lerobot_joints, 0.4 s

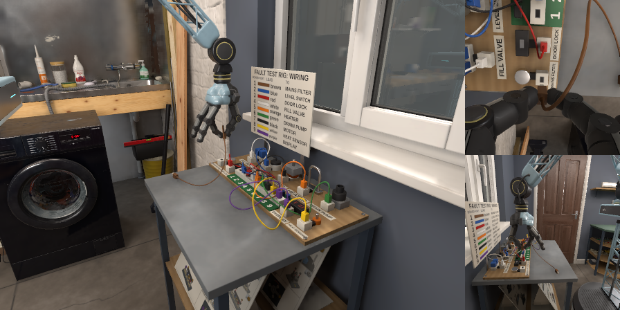R joints -36 55 -29 92 -144 -43 -12, 755 205 153, -1 0 -100, -100 -4 1, 5, tips 0 -16 175, 30 104 172, 0 13 178, -30 105 171. Torso joints 650. Base. Camera 354 -707 447, 40 84 -36, 90 -44 -2
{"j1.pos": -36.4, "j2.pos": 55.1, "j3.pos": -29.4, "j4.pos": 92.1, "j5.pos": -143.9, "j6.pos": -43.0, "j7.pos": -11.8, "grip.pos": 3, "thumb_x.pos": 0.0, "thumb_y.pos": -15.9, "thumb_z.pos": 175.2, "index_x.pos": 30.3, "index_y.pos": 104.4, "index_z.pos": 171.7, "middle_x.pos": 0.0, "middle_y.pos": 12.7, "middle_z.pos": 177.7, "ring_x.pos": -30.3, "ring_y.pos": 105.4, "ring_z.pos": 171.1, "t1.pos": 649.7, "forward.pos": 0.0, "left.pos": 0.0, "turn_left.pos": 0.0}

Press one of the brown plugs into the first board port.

{"j1.pos": -29.5, "j2.pos": 56.8, "j3.pos": -29.4, "j4.pos": 91.2, "j5.pos": -143.7, "j6.pos": -44.4, "j7.pos": -18.5, "grip.pos": 0, "thumb_x.pos": 0.0, "thumb_y.pos": 4.5, "thumb_z.pos": 165.5, "index_x.pos": 30.3, "index_y.pos": 95.7, "index_z.pos": 175.4, "middle_x.pos": 0.0, "middle_y.pos": -18.5, "middle_z.pos": 160.5, "ring_x.pos": -30.3, "ring_y.pos": 99.1, "ring_z.pos": 174.9, "t1.pos": 649.2, "forward.pos": 0.0, "left.pos": 0.0, "turn_left.pos": 0.0}
